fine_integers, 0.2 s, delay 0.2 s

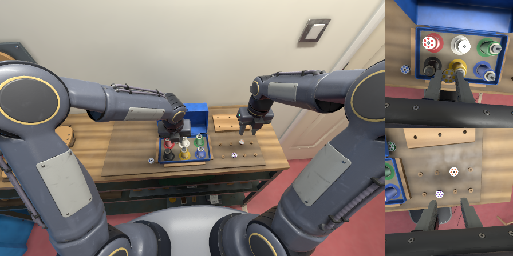R 421 -252 165, 0 0 -100, 0 -100 0, 40. L 420 32 134, 14 0 -99, 0 -100 0, 23. Base. Head -4 53. Camera 46 -6 716, 59 -4 -80, -7 -100 0
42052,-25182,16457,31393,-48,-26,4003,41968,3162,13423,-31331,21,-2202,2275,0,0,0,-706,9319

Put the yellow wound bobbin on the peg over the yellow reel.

42047,-25204,16451,31394,-48,-4,4003,40767,319,13538,-31363,34,-2195,0,-16,-23,-1,-684,9305
